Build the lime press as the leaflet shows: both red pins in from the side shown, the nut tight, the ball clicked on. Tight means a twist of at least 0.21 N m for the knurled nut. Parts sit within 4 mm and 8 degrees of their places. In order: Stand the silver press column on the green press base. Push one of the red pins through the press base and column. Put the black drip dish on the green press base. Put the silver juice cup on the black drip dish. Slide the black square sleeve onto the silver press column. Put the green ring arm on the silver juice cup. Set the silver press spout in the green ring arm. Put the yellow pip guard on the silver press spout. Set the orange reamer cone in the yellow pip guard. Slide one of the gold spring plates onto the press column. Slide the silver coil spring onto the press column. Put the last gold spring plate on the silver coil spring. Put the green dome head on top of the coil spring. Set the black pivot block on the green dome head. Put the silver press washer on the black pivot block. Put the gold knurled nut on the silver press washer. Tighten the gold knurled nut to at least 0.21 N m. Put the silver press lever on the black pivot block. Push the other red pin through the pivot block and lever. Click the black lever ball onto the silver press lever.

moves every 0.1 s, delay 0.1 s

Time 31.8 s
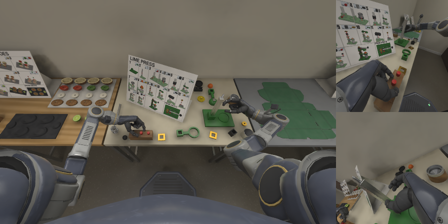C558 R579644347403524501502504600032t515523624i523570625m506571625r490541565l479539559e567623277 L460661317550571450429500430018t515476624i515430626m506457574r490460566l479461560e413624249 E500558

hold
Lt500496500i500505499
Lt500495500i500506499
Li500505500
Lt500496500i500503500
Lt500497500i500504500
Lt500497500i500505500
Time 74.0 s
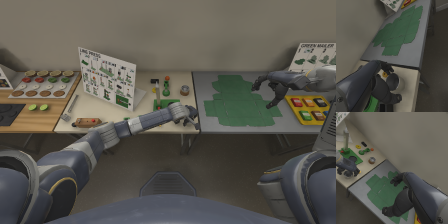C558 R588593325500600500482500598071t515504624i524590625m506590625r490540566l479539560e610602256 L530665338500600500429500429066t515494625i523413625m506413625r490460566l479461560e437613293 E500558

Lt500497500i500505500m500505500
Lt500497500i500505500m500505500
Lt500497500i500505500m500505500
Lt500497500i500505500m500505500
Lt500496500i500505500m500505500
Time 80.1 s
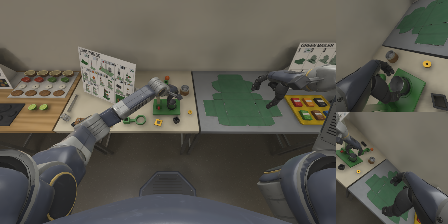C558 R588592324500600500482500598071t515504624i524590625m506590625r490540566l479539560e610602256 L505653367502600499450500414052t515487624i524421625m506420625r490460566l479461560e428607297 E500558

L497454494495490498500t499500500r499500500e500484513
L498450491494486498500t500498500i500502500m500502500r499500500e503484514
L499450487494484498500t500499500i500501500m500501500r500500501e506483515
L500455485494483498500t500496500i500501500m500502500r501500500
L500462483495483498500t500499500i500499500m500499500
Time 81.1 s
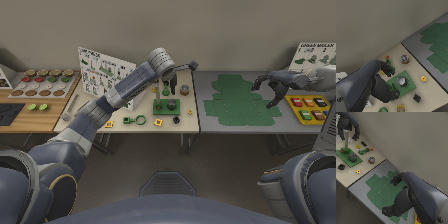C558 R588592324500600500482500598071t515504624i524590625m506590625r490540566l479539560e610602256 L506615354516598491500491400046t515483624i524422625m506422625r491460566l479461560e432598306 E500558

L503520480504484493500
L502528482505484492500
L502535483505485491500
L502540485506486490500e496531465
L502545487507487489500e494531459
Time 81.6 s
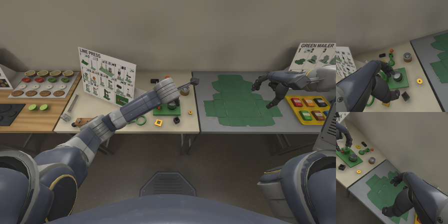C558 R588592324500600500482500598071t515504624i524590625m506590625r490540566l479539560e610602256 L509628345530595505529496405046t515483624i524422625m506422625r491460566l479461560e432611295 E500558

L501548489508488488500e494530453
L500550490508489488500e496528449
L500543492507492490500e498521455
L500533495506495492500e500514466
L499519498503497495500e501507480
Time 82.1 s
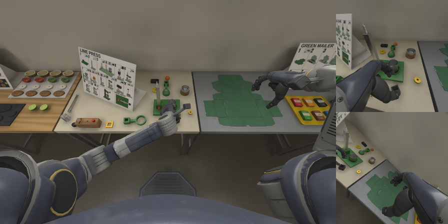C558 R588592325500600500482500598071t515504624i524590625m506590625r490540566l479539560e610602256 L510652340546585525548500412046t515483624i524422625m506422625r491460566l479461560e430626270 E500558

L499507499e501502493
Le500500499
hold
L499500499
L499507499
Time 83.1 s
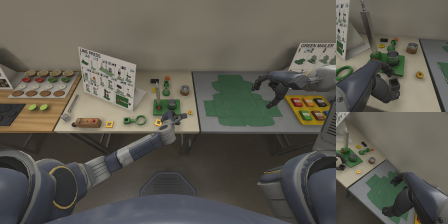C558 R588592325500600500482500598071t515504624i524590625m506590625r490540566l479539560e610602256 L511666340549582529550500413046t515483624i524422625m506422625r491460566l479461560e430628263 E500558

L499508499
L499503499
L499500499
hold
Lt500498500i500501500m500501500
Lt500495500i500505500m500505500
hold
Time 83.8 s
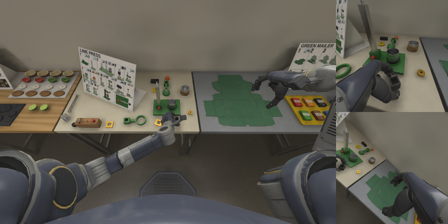C558 R588592325500600500482500598071t515504624i524590625m506590625r490540566l479539560e610602256 L511669340549582529550500413045t515483624i524423625m506423625r491460566l479461560e431629262 E500558

Lt500496500i500505500m500505500
Lt500496500i500504500m500505500
Lt500496500i500504500m500505500
Lt500496500i500504500m500505500
Lt500496500i500504500m500505500
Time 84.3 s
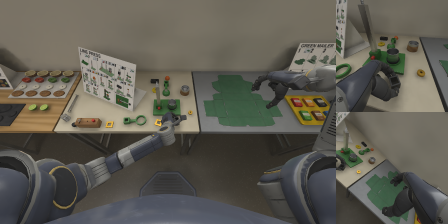C558 R588592325500600500482500598071t515504624i524590625m506590625r490540566l479539560e610602256 L511669340549582529550500413030t515476624i524431625m506431625r491460566l479461560e431629262 E500558

Lt500496500i500504500m500502500
Lt500501500i500505500m500499500
Lt500494499i500502500m500503499l500500499
Lt501486496i499505498m500507497r499500497l500500498
Lt502478493i498508497m499510496l501500497
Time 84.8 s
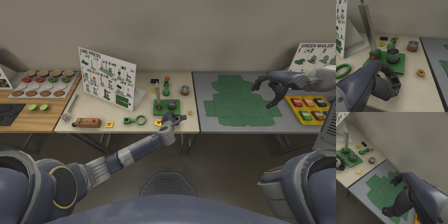C558 R588592325500600500482500598071t515504624i524590625m506590625r490540566l479539560e610602256 L511669340549582529550500413027t515475625i524434626m506433625r491460566l479461559e431629262 E500558

Lt502479494r500500497
R495500507500499501500e505493502 L499492499i499510497m499510496r500500497l501499497
R489502518499497501500e511485504 L499483499m500510497r500500497
R484504530498496502500e512479511 L498475501r500500497l500500498
R479506539498495503500e505482523 L497471502500502500500r500500497l500500498
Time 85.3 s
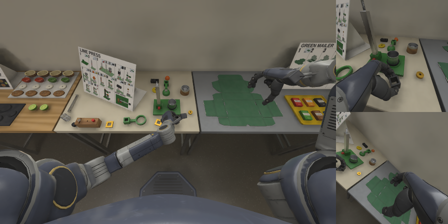C558 R585593330499600499479501598071t515504624i524590625m506590625r490540566l479539560e612599257 L511664340549582529550500413025t515473624i524434625m506434625r490460561l479460555e430628263 E500558

R477507543499494503500 L493465506500504501500
R476507545499493503500 L490458509500506501500r500499498l500499498e488491520
R476507545499493503500 L488453510499507501500e486487526
R477507544499493502500 L487452512499507502500e486485527
R477507543499493502500e482493537 L487453513500508502500r500499498l500499499e487482528
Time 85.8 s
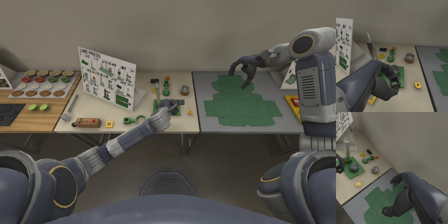C558 R573597354493600494467504594071t515504624i524590625m506590625r490540566l479539560e611592273 L506643344550583523542501409025t515473624i524434625m506434625r490459558l479460552e426625270 E500558

R477506542499494503500 L486454514500509501500e485480528
R480505536499495503500 L484455516500509501500e484477528
R485503527500496502500 L482456518500509501500r499498499l500499499e483475526
R491502515 L480458520499510500500e482474522
R497500504501499500500 L478461522499511500500e481473519
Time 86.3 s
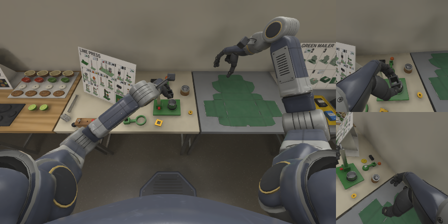C558 R564601373490599490458505591071t515504624i524590625m506590625r490540566l479539560e602586290 L498618353551585515526501403025t515473624i524434625m506434625r490458556l478458551e418613285 E500558

L474468524500513498500
L470476526500514497500
L472486522500512496500
L478496516500509496500
L486502508501506497500
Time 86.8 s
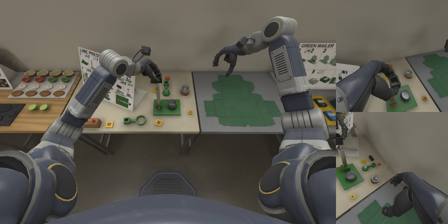C558 R563601374490599491458504590071t515504624i524590625m506590625r490540566l479539560e602586291 L485606366556583502503500400025t515473624i524434625m506434625r490457556l478458551e408602290 E500558

hold
hold
hold
hold
hold
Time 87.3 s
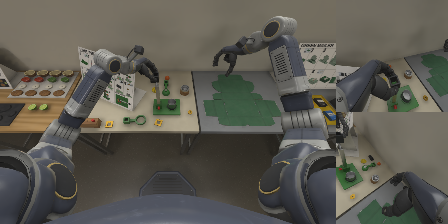C558 R563601374490599491458504590071t515504624i524590625m506590625r490540566l479539560e602586291 L482606367558582500500501400025t515473624i524434625m506434625r490457556l478458551e406603288 E500558

L500500499
hold
L501500498
hold
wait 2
L499506498500499502500
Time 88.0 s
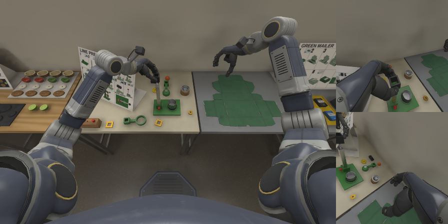C558 R563601374490599491458504590071t515504624i524590625m506590625r490540566l479539560e602586291 L483606367558582500500501400025t515473624i524434625m506434625r490457556l478458551e406603288 E500558

L500513498501499504500
L500518498
L500520498501500501500e501508492
L499516499
L499510499
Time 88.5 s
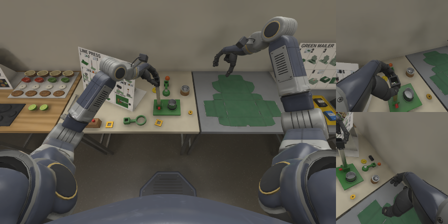C558 R563601374490599491458504590071t515504624i524590625m506590625r490540566l479539560e602586291 L483614366555584501500501400025t515473624i524434625m506434625r490457556l478458551e407606285 E500558

L500508499
L500506499
L499503499
hold
hold
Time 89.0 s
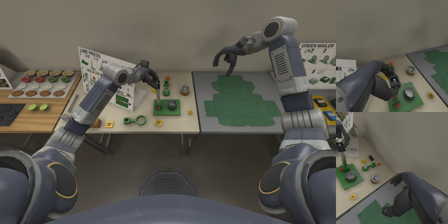C558 R563601374490599491458504590071t515504624i524590625m506590625r490540566l479539560e602586291 L483618367555584502500502400025t515473624i524434625m506434625r490457556l478458551e408608284 E500558

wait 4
L499498499
hold
hold
hold
L500512499
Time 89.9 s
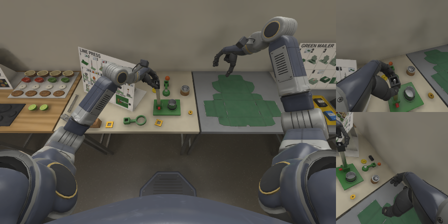C558 R563601374490599491458504590071t515504624i524590625m506590625r490540566l479539560e602586291 L483618367555584502500502400025t515473624i524434625m506434625r490457556l478458551e408608284 E500558

L500526499
L499534498e504512487
L499535498
L499535499
L499535499
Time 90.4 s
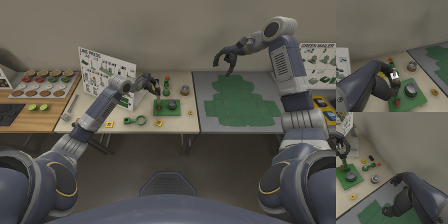C558 R563601374490599491458504590071t515504624i524590625m506590625r490540566l479539560e602586291 L483633367555584501500502400025t515473624i524434625m506434625r490457556l478458551e410613278 E500558

L499536499
L499535499e505508492
L499529498
L499522498
L499515499
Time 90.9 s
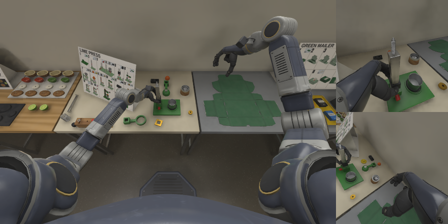C558 R563601374490599491458504590071t515504624i524590625m506590625r490540566l479539560e602586291 L483651367555584501500502400025t515473624i524434625m506434625r490457556l478458551e413618272 E500558

L500510499
L500504499
hold
L499500499t500481495m499510496
hold
Lt500485496i499507498m500508497
Lt500495499i500502499m500503499
Lt500501500i500499500m500499500
Lt500502500i500498500m500498500
Lt500503500i500497500m500497500
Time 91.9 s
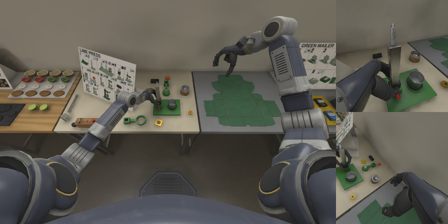C558 R563601374490599491458504590071t515504624i524590625m506590625r490540566l479539560e602586291 L483655367555584502500502400028t515475624i524432625m506433625r490457556l478458551e414619272 E500558

Lt500504500i500496500m500496500
Lt500506500i500494500m500493500r500502504l501502503
Lt500504500r500501504l500501503
Lr500502507l500501504
Ll500501502
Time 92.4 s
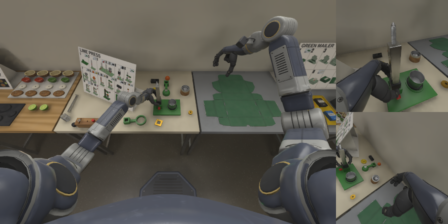C558 R563600374490599491458504590071t515504624i524590625m506590625r490540566l479539560e602586291 L483655367555584502500502400040t515481624i524426625m506425625r490459559l478459554e414619271 E500558

Li500499500r500500504l501502504
Lr500500502
Lr500500502l501501503
hold
Lr500500501l500500502
R497499498t500504500i500495500m500496500 L499498499r500500501
R486498497500503501500t500510500i500494500m500495500 L493489498
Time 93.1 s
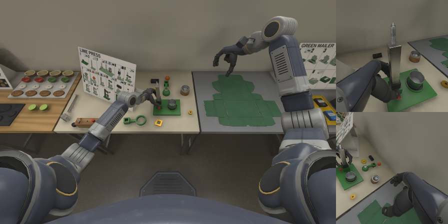C558 R563600374490599491458504590071t515504624i524590625m506590625r490540566l479539560e602586291 L483655367555584502500502400042t515481624i524425625m506425625r490459565l479461559e414619271 E500558

R473498495500506503500t500504500i500494500m500495500 L487480498
R460497490500507504500t500504500i500494500m500495500 L483475498
R452498486500507504500t500503500i500496500m500495500 L481473496500501501500e486491501
R450500484499507505500t500504500i500498500m500498500l500500499 L476470489500502505500e482489499
R450502483499507505500t500502500m500498500l500501500 L471468482500502509500e480489495
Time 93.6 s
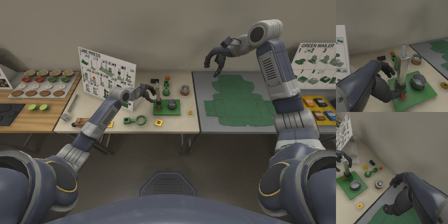C558 R547600370484598492467502594056t515511625i524581625m506582625r490540566l479539560e598590292 L476645366554584502500502400042t515481624i524425625m506425625r490459566l478461560e410617271 E500558

R451504481500506505500t500503500i500497500m500498500 L468468478500502511500e480489493
R451506480500505505500t501509499i500494500m500494499r500500497l500500498 L467469476500503511500e479487492
R452508480500505505500t501500500i500500501m500500501r500501500l500499500 L466470476500503510500e478486491
R452510480500504505500t500497500i500502500m500502500r500500501 L465471476500503509500e478485491
R453512481499504505500 L465471475500503509500
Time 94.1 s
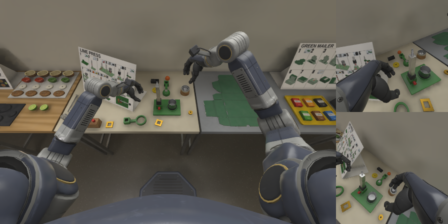C558 R520603361474596494477500597044t515518624i524577625m506578625r490540564l478539558e590596295 L458629355538593501496502400042t515481624i524425625m506425625r490459566l478461560e399611266 E500558

R453514482499503505500m500501500e479510505 L465471475500503509500
R454516482500503505500i500501500e479511503 L464471476500503509500
R455518482500503505500e477513502 L464472476500503509500
R455520483500503505500e476514501 L464472475500503509500
R456522484500502505500e476513499 L464472475499503508500
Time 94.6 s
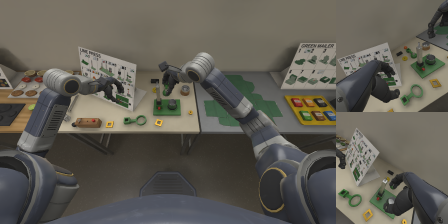C558 R494611351465594495484499599052t515513624i524580625m506581625r490540566l478538560e578603297 L438614342522598500490502400042t515481624i524425625m506425625r490459566l478461560e388603258 E500558

R457525486500502505500e476513497 L464472476500503508500
R458527487499502505500e476513496 L464472476500503508500
R459528487499501505500e477512495 L465473477500503508500
R460530489500501505500e478512494 L467474478500502507500
R462532491500501506500e478511493 L474478482500502506500
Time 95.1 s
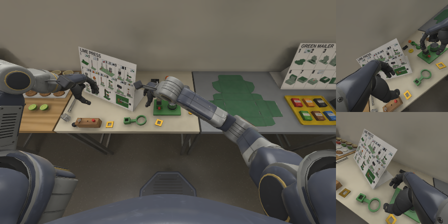C558 R470625344457590495487500599052t515513624i524580625m506581625r490540566l478538560e565610296 L418599329507600500485501401042t515481624i524425625m506425625r490459566l478461560e381593247 E500558

R463534492500501506500e478510493 L482484487500502504500
R464536494499501505500e478508494 L491491493500501502500
R466537496499501505500e477506495
R468537498500501505500e477504495
R470536498500501505500e477502496
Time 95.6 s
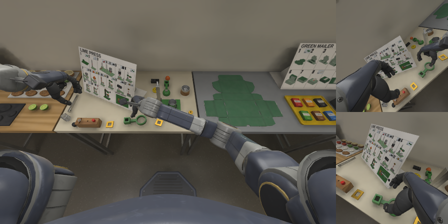C558 R449644340448585494488500599052t515513624i524580625m506581625r490540566l478538560e553614293 L409592324500600500483500402042t515481624i524425625m506425625r490459566l478461560e378589243 E500558

R476530499500501504500e480501498
R484522500500500503500
R493511500
R499502500500501501500
hold
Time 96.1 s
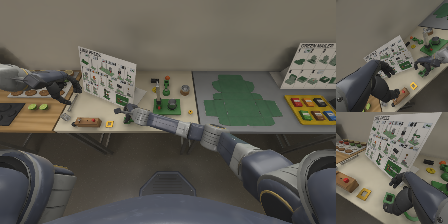C558 R437659340444582493489500599052t515513624i524580625m506581625r490540566l478538560e544615292 L409592324500600500483500402042t515481624i524425625m506425625r490459566l478461560e379588243 E500558

hold
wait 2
R502499500
R503499500 L502499499
hold
hold
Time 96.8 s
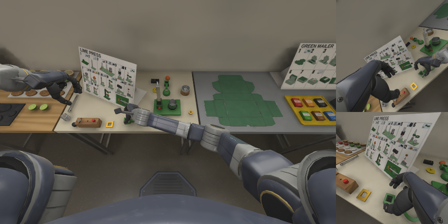C558 R437658340443582494490500599052t515513624i524580625m506581625r490540566l478538560e544615291 L409592324500600500483500401042t515481624i524425625m506425625r490459566l478461560e378588243 E500558

hold
R501510499
R502520499
R502520499501499501500
R501515499
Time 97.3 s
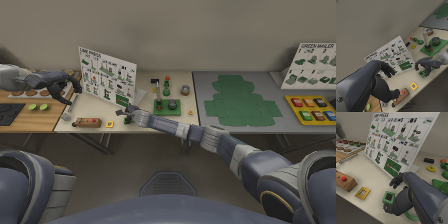C558 R437663340443582494489501599052t515513624i524580625m506581625r490540566l478538560e544616290 L409592324500600500483500402042t515481624i524425625m506425625r490459566l478461560e378588243 E500558

R501513499
R501511499
R501506499
hold
hold
